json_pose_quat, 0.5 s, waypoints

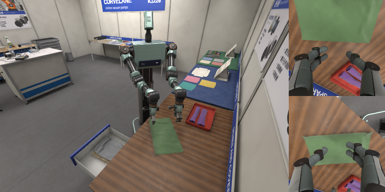R 620 -102 977, 1 0 -100, -99 13 -1, 47, tips 0 -33 145, 12 31 146, -12 31 147. L 639 98 978, 0 0 -100, -99 11 0, 47, tips 0 32 145, 12 -31 147, -12 -31 147. Base. Camera 1360 -323 1716, -82 17 -55, 22 98 -2
{"right": {"position": [0.620, -0.102, 0.977], "rotation": [0.002, -0.658, 0.753, -0.002], "gripper": 0.047, "thumb": [0.000, -0.033, 0.145], "index": [0.012, 0.031, 0.146], "middle": [-0.012, 0.031, 0.147]}, "left": {"position": [0.639, 0.098, 0.978], "rotation": [0.002, -0.669, 0.744, -0.001], "gripper": 0.047, "thumb": [0.000, 0.032, 0.145], "index": [0.012, -0.031, 0.147], "middle": [-0.012, -0.031, 0.147]}, "base": [0.000, 0.000, 0.000]}

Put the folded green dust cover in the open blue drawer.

{"right": {"position": [0.621, -0.096, 0.848], "rotation": [0.000, -0.664, 0.747, 0.003], "gripper": 0.046, "middle": [-0.012, 0.032, 0.146]}, "left": {"position": [0.639, 0.087, 0.849], "thumb": [0.000, 0.033, 0.145], "index": [0.012, -0.032, 0.146]}}
